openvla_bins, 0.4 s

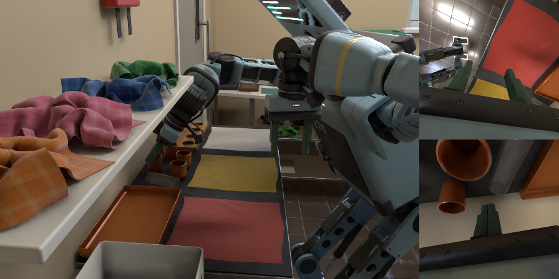R -172 55 1105, -57 79 25, 6 34 -94, 0. L 177 21 846, 1 94 33, -100 3 -7, 59. Base. Camera 498, -1 -94 -34

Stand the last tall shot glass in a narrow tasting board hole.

132 128 125 123 144 119 21 128 128 128 128 128 128 137 128 128 128
